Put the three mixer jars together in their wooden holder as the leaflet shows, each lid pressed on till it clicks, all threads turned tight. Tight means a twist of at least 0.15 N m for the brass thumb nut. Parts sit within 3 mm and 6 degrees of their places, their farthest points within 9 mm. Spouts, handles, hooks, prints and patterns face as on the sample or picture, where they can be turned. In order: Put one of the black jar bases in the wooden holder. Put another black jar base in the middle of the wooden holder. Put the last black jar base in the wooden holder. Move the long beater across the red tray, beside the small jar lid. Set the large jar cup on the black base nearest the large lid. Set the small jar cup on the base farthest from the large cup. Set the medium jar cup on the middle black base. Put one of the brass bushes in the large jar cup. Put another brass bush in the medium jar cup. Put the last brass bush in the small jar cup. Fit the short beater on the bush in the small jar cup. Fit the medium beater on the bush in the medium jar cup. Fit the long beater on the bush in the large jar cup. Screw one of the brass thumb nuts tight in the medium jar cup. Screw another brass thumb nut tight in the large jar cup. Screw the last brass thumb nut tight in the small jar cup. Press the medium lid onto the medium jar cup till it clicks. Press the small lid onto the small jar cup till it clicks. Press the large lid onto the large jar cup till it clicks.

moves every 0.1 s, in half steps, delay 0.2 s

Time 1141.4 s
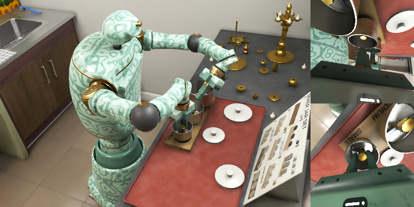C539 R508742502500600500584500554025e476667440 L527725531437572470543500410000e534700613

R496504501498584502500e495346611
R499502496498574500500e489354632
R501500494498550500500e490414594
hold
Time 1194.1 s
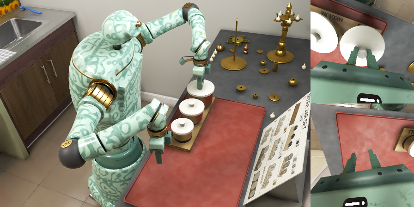C539 R485720443500600500513500599037e419680418 L534730559501600500535500594026e529667631

L500490500
hold
L498490500
hold
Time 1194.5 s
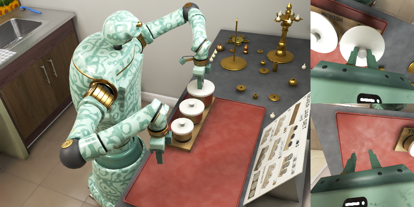C539 R485720443500600500513500599037e419680418 L534729559500600500535500594026e529666631

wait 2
L500500500
L500504500500500500511
hold
L498500502
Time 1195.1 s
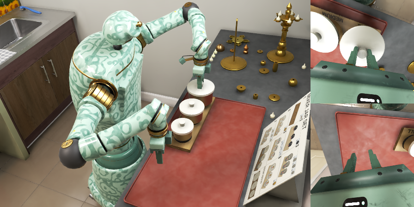C539 R485720443500600500513500599037e419680418 L534729559500600500535500594026e529666631

hold
L498498502
L498482500
L500462500
L500436500
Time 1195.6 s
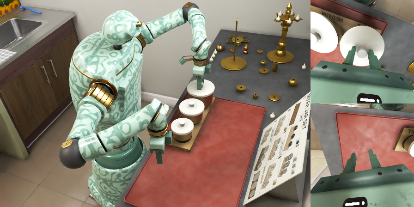C539 R485720443500600500513500599037e419680418 L534729559500600500535500594037e529666631

L498424502
L498434502
L500456500
L500480500
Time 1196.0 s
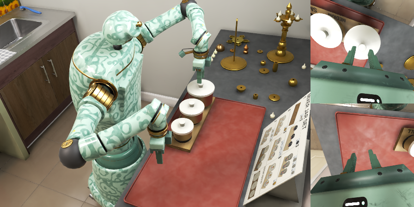C539 R485720443500600500513500599037e419680418 L534718559500600500535500594037e526659631

hold
hold
hold
hold
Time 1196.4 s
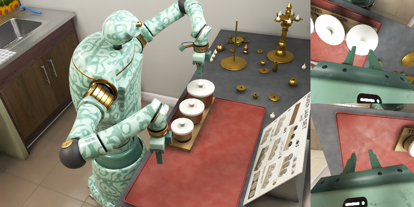C539 R485720443500600500513500599037e419680418 L534712559500600500535500594037e525656631

hold
hold
hold
hold
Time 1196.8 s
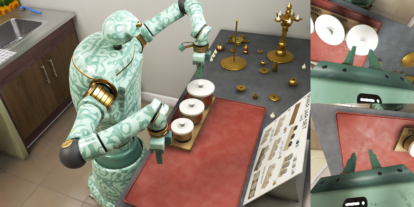C539 R485720443500600500513500599037e419680418 L534712559500600500535500594037e525656631

hold
hold
hold
hold
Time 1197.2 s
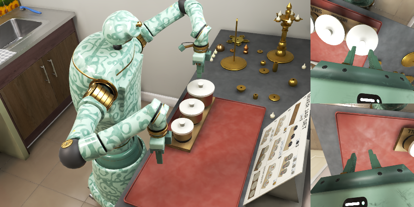C539 R485720443500600500513500599037e419680418 L534712559500600500535500594037e525656631

done
